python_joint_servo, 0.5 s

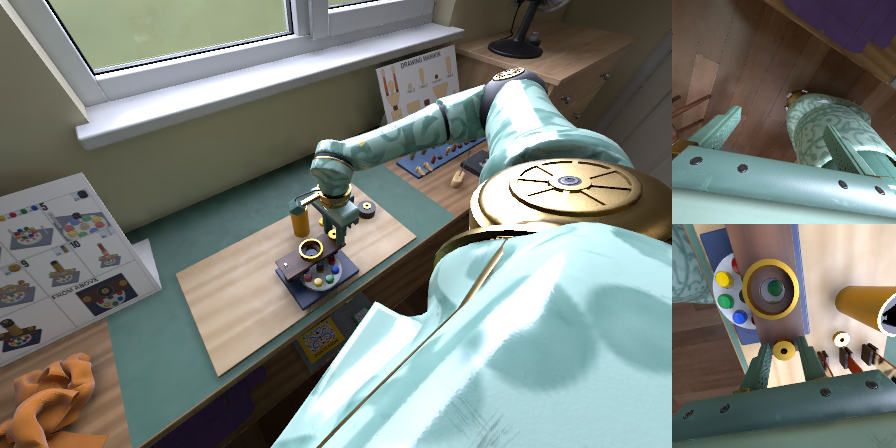R joints 79 78 -97 117 -130 82 -57, 379 -378 819, 0 0 -100, 97 -22 0, 35. L joints -19 6 8 122 47 -116 35, 243 297 673, 0 0 -100, 0 -100 0, 110. Torso joints 295. Base. Head -52 49. Camera 130 -62 1327, 40 -52 -76, -79 -61 0
right.servo_j([1.379, 1.353, -1.687, 2.047, -2.270, 1.424, -0.999])
right.gripper.move(0.035)
left.servo_j([-0.336, 0.097, 0.131, 2.132, 0.823, -2.025, 0.616])
left.gripper.move(0.110)
torso.move(0.295)
base.move(0.000, 0.000, 0.000)
head.move(-0.916, 0.862)

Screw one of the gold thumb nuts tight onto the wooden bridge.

right.servo_j([1.526, 1.344, -1.846, 2.044, -2.234, 1.388, -2.129])
left.servo_j([-0.336, 0.097, 0.132, 2.135, 0.825, -2.029, 0.618])
torso.move(0.294)
